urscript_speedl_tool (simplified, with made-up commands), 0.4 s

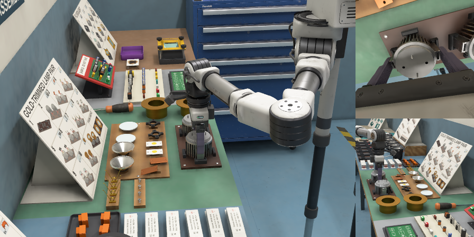R 46 685 1269, 0 100 0, -6 0 100, 98. Base. Camera 741, -1 43 90, 100 2 0

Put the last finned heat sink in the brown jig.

speedl(in_tool([0.000, 0.000, 0.022, 0.00, 0.00, 0.00]), a=5)
rq_move(51)
set_base([0.000, 0.000, 0.000])
